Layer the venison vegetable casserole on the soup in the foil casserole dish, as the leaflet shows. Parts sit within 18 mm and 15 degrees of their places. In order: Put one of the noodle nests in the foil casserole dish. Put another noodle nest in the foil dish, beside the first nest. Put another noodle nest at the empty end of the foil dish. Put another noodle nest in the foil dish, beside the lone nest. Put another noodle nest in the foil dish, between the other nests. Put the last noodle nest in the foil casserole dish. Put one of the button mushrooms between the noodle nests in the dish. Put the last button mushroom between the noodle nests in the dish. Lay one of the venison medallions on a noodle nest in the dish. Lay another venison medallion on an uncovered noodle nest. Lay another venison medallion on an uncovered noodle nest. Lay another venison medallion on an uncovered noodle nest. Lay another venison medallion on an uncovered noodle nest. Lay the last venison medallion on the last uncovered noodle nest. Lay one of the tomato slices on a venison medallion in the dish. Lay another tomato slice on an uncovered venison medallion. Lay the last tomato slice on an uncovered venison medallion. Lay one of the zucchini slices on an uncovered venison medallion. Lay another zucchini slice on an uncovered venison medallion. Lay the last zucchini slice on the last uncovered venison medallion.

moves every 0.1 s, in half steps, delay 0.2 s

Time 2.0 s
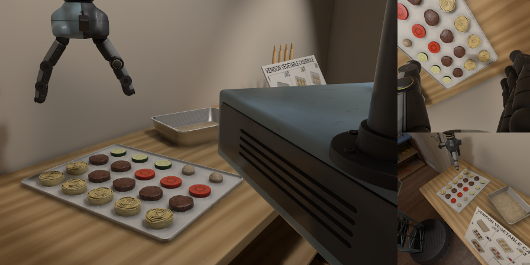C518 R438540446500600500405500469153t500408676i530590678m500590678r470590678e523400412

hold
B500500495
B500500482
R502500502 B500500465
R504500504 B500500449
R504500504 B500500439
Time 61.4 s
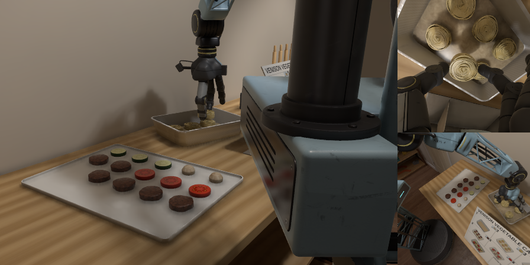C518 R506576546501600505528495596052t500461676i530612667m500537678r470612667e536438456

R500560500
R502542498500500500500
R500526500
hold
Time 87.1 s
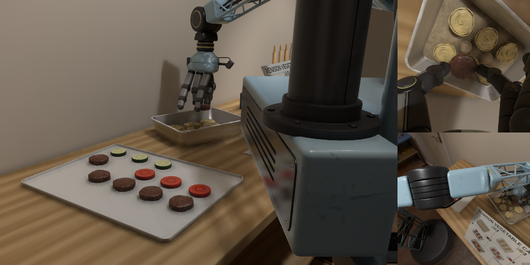C518 R505574566497600494459493409047t500463676i530608669m500533678r470609669e563472473

hold
hold
hold
R498520502
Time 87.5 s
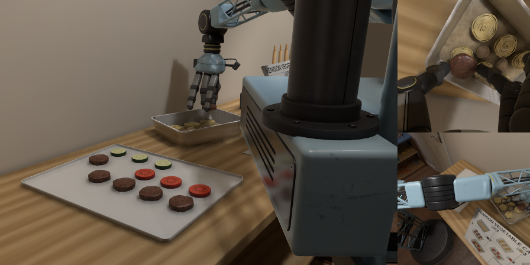C518 R510576573497600494464493407047t500463676i530608669m500533678r470609669e558484474

R498538502
R498548500
R500540500
R500528500
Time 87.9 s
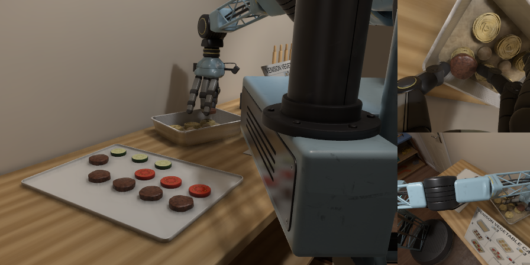C518 R510580573498600494464494407047t500463676i530608669m500533678r470609669e557486474

R500520500
hold
hold
hold
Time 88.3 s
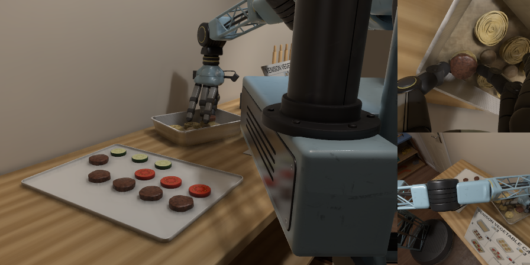C518 R509587574498600494464494407047t500463676i530608669m500533678r470609669e556490474

hold
R500502500m500496500r500501499
R500502500t500501500m500499500r500500499
Rt500499500m500500499r500500501
Rm500500499
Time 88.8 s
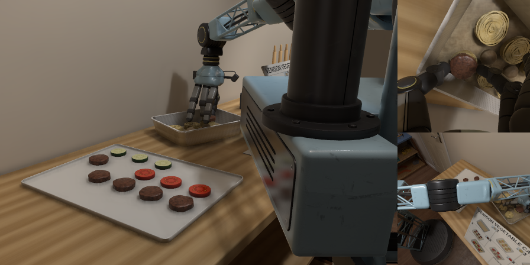C518 R510587574498600494464494407048t500463676i530608669m500534678r470609669e556490474

R500496500t500499500m500501500
R500488500t500498500
R500464498t500496500m500503500
R499440494t500498500i500501499m500502500r500501499
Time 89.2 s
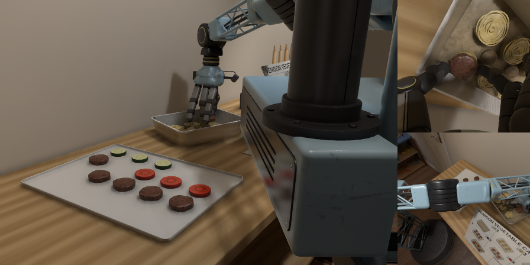C518 R509587574498600495464494407050t500462676i530608669m500535678r470609669e556491474

R495434477500506500500t500495500i500508494m500505500r500508494
R488442456500514500500t500494500i500511492m500506500r500511492
R486454440500518500500t500495500i500510493m500506500r500512491e553404490
R481470426500520500500i500507495r500508493e550412487
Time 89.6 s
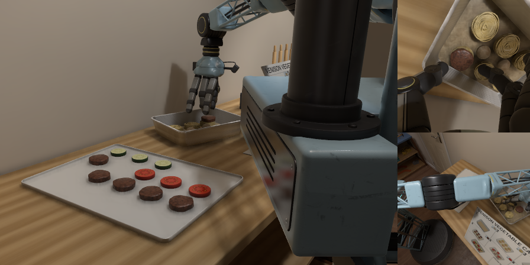C518 R509579573498600495463495407055t500459676i530609668m500537678r470609669e559481474

R478488413498520500500t500499500i500506496r500505496
R474500401498522500500i500505496r500503497
R474506393498524500500
R473510387498524500500
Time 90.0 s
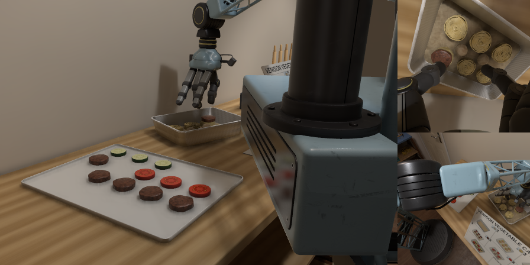C518 R505571558498600496450496414066t500455676i530622659m500543678r470621660e569462471

R471512388498524500500
R469510388498524500500
R469510390500524500500e492442473
R473510389500524500500e486446472
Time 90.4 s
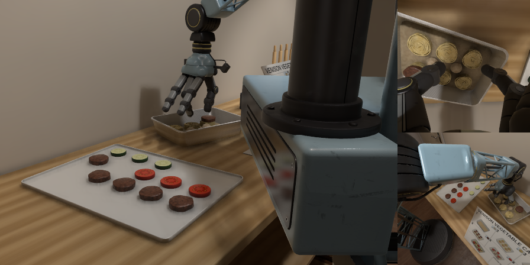C518 R500573535497600497436496423066t500455676i530625657m500543678r470624657e571446465

R471510390498524500500
R471508390498524500500
R469510390498524500500
R471510390500524500500
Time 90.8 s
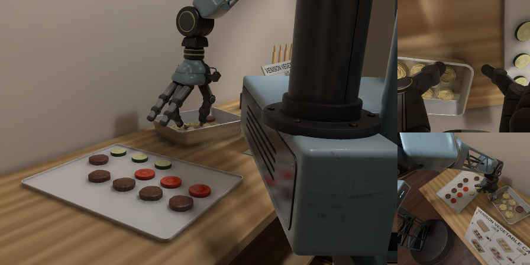C518 R494575513497600498423497436066t500455676i530625657m500543678r470624657e568433459

R471510390500526498500
R471510388498524498500
R471510388498524500500
R471510390500524500500
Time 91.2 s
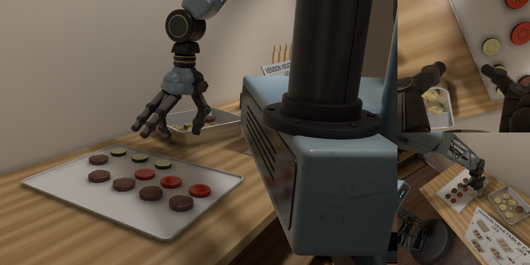C518 R488578490497600499413497451066t500455676i530625657m500543678r470624657e558423452

R471510390500524498500
R469510388498524498500
R471510390498524498500
R471514390500524500500
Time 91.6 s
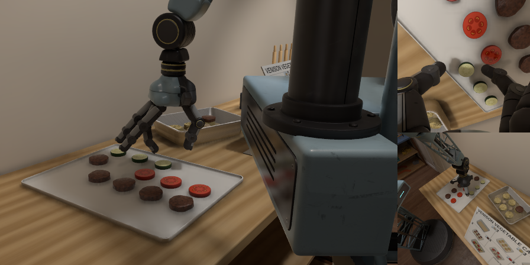C518 R482580468497600500406497467066t500455676i530625657m500543678r470624657e544415443

R469518390500524500500e420484444
R475528407500522498500
R483536432500518498500
R491530461
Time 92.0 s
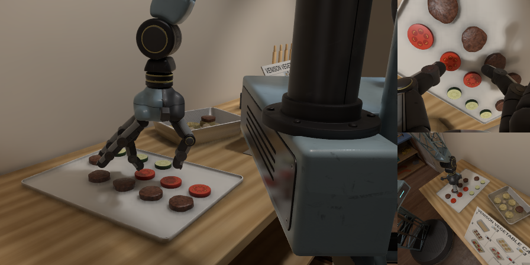C518 R477582448497600500402497482066t500455676i530625657m500543678r470624657e528410431

hold
hold
hold
R498514502t500501500m500499500
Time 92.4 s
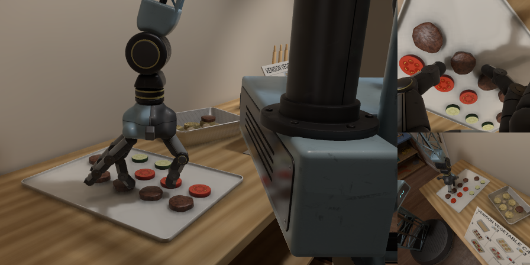C518 R473588436498600500400499492066t500455676i530625657m500543678r470624657e517412426

R499528504t500504500m500496500
R501530504t500508500m500492500
R501518504t500511500m500490500
R502508500t500512500m500489500
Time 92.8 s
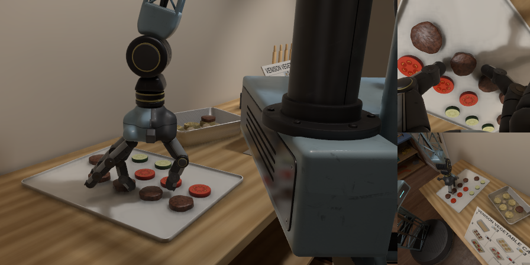C518 R473591436498600500400498492064t500455676i530625657m500542678r470624657e516414427

Rt500502500i500498502m500496500r500499501
Rt500501500i500493506m500495499r500493506
Rt500501499i500493506
Rt500504499i500492506m500493498r500492506
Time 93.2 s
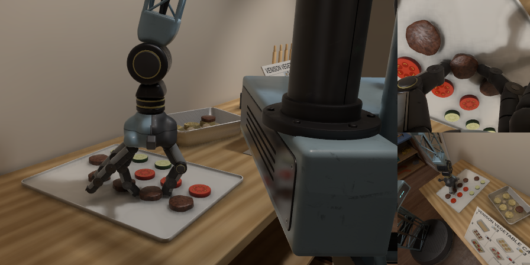C518 R474593436498600500400498492048t500464676i530624657m500535679r470624657e514415427

R500496500i500493505m500494499r500492506
R502488502i500493505r500492505
R507468515500502500500i500493504r500494504
R513450532
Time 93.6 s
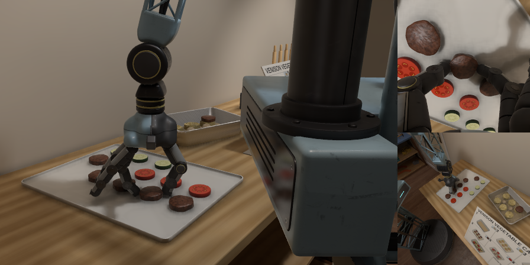C518 R473593436498600500400498492048t500463676i530615665m500534678r470615665e514415427

R527446564
R536458588498500502500i500499501r500498501
R542474605
R543484609
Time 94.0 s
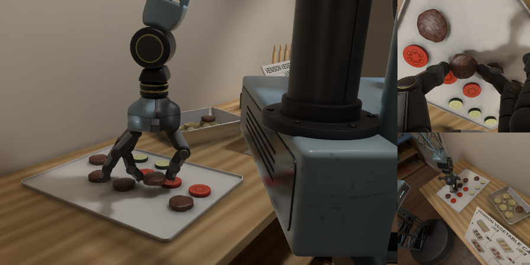C518 R476585443498600501400499493048t500463676i530608669m500534678r470609668e524410429

R544490607
R545492609500502502500
R545492609
R545492609
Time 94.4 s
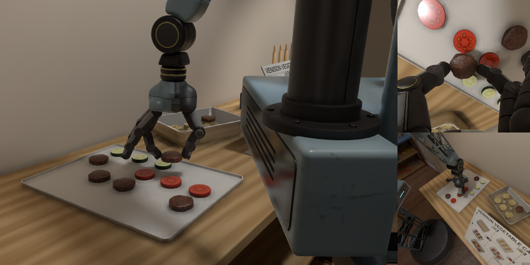C518 R484581464498600500400497493048t500463676i530608669m500534678r470607669e541412439

R544492607
R545492609
R545492609500500502500e559536536
R543492607e557538534
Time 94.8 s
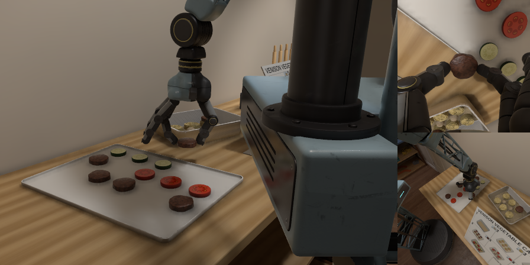C518 R493579486497600499400497493048t500463676i530608670m500534678r470607669e554418447

R545492607500502502500e550540532
R543492607e543540529
R545492609
R545492609
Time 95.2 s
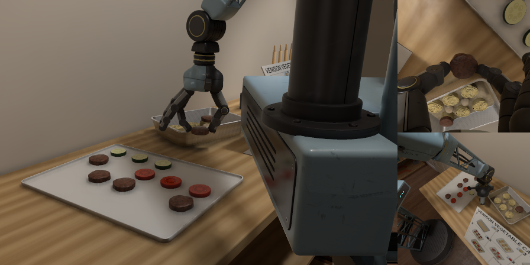C518 R502577509496600499400496494048t500463676i530608670m500534678r470607669e566426455

R545492609502502502500
R543492607
R545494607
R542496603
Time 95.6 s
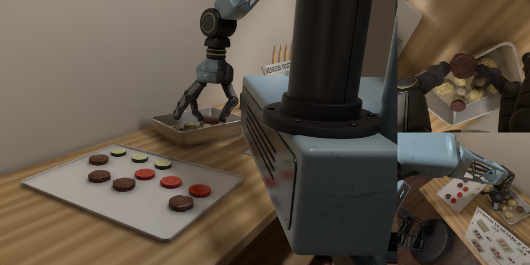C518 R511576531495600499400495494048t500463676i530608670m500534678r470607669e573435461

R537504592502500502500
R529510573
R517510541
R505504515
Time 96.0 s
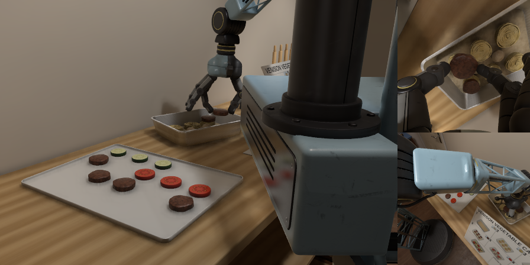C518 R519575550495600499400494495048t500463676i530608670m500534678r470607669e575448466

hold
hold
hold
R502518498
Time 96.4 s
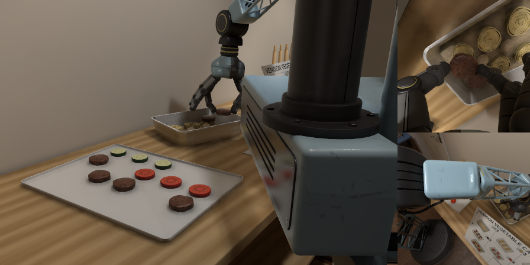C518 R522576557494600500400494495048t500463676i530608670m500534678r470607669e575452468

R502536498
R502548500
R500542502
R502530498
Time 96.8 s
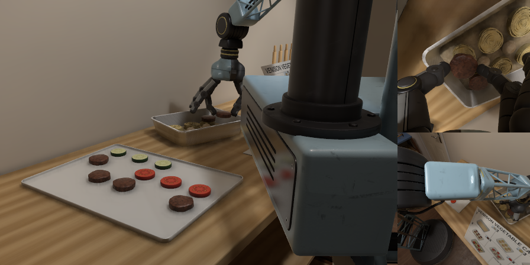C518 R522580557494600500400494495048t500463676i530608670m500534678r470607669e575454469

R500518498
R500508500
hold
hold
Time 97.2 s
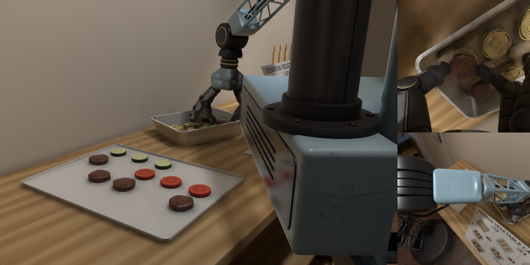C518 R522587557494600500400494495048t500463676i530608670m500534678r470607669e575458470

hold
R500500500t500502500m500497500
R500502500t500501500m500499500
Rt500499500m500501500
Rt500499500
R500496498t500498500m500501500
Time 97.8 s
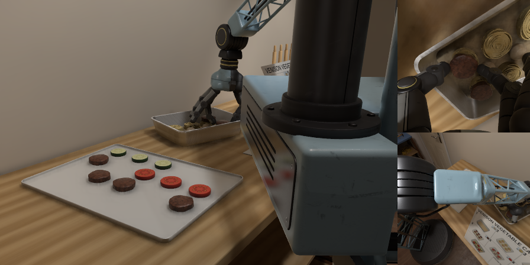C518 R522587557494600500400494495049t500463676i530608670m500535678r470607669e574458470

R500488498t500498500m500501500
R496464493500506500500t500496500m500503500e507478494
R490440484500512500500t500499500i500505497m500502500r500505497e505454485
R473436455500520500500t500496500i500511493m500504500r500511493
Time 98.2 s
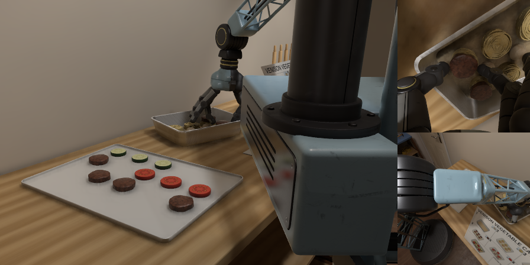C518 R522587557494600500400494495052t500461676i530608670m500536679r470607669e574458470

R454452422498528500500t500494500i500513491m500506500r500512492
R441476403498532498500t500495500i500510492r500510492
R438492399498534498500i500506495r500507494
R438504399500534498500i500504496
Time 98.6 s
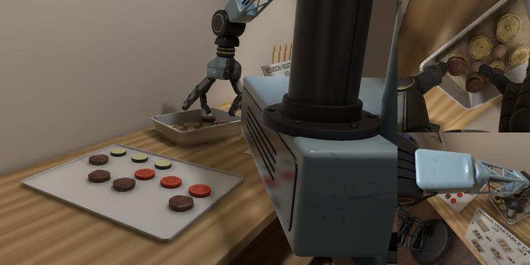C518 R517576548494600501400494508059t500458676i530618663m500540678r470617663e574445465

R438508399498534498500
R438508397498532498500i500503497
R438508397498532500500i500503497
R438508397498532500500
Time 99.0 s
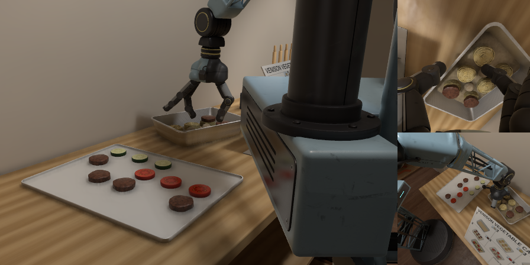C518 R504576528495600502405495532065t500455676i530622660m500543678r470624658e563431458

R438508397498534498500
R436508399500534498500r500501499
R436508398500532498500i500503497
R438508397498532498500e431476458
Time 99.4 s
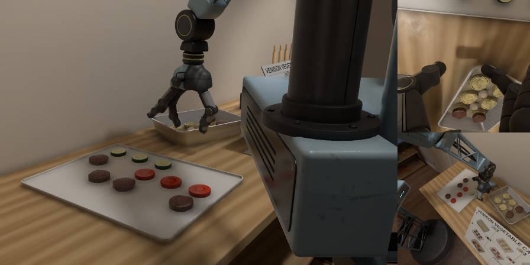C518 R494577509496600502414495551065t500455676i530621661m500543678r470624657e549422450

R440508399498532500500
R440510399498532500500i500503497
R438508397498532500500
R436508398498534498500i500503497
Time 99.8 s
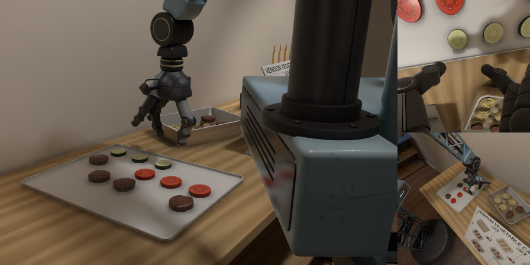C518 R481579489498600503429497570065t500455676i530620661m500543678r470625657e534417440

R438510399498534498500i500503497
R438512399500532498500i500503497
R441516401500532500500i500503497
R451528417498528500500i500505496
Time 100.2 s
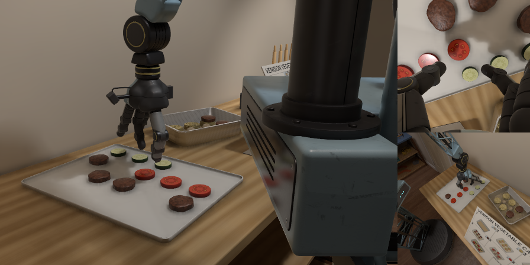C518 R467581465499600502450498587065t500455676i530617663m500543678r470625657e518414428

R464538440498522500500
R483528471500512500500
R493512489500504500500i500505495
Ri500504496
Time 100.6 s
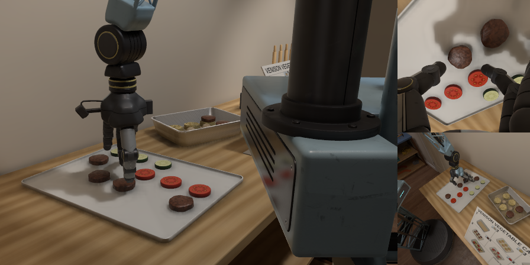C518 R458586449499600502467498594065t500455676i530618663m500543678r470625657e504415418

Ri500504496
R500502500t500502500i500504496m500498500
R502512500t500505500m500494500
R502524502t500509500m500491500
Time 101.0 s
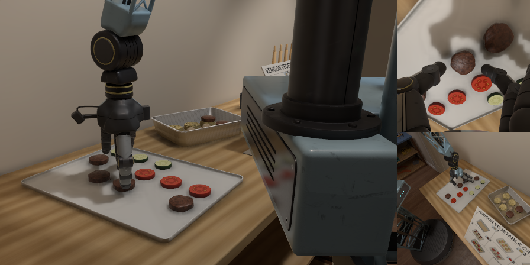C518 R456588447499600502471498596065t500455676i530620661m500543678r470625657e502416418

R502528502t500511500m500489499
R500520500t500501500m500498499
Rt500503500i500503498m500494499r500496504
R502502500t500502499i500500499m500494499r500493506
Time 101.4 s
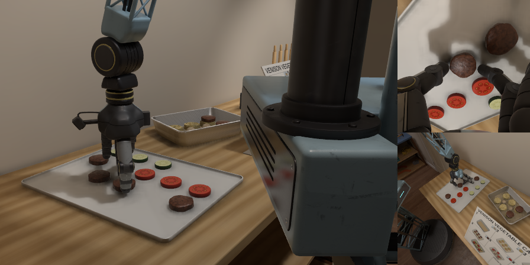C518 R456592447500600502470498595050t500462676i530620661m500535678r470625657e500419419

Ri500498502r500493506
Rt500503499i500494504r500494505
Ri500492506r500493505
R500496500
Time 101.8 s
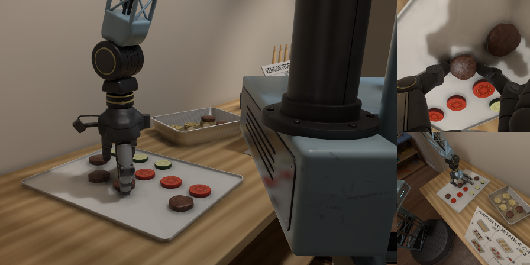C518 R456593447499600502470498595048t500463676i530619661m500534678r470619662e500420419

R500488502i500494504
R507468513500504500500r500496503
R514452528500508500500
R529448555500512500500
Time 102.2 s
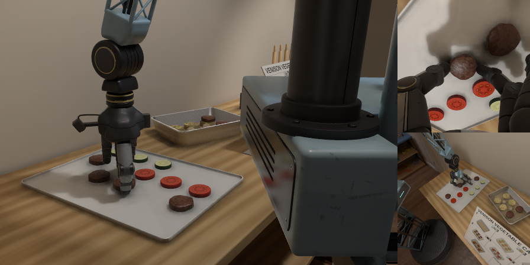C518 R456593447499600502470498595048t500463675i530612667m500534678r470612667e500419419

R542458577500516500500
R550472593500518500500
R551482597502518500500
R551488597502516500500
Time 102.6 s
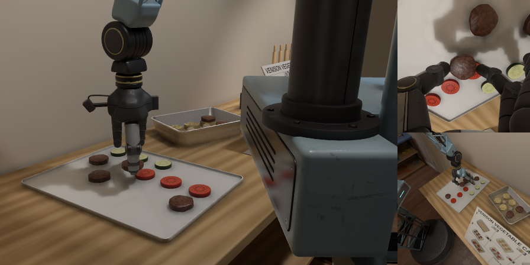C518 R461583457500600502478498598048t500463675i530609669m500534678r470609669e508414421

R551490597502518500500
R553490599502518502500
R553490599502518502500e545514543
R551490597502516500500
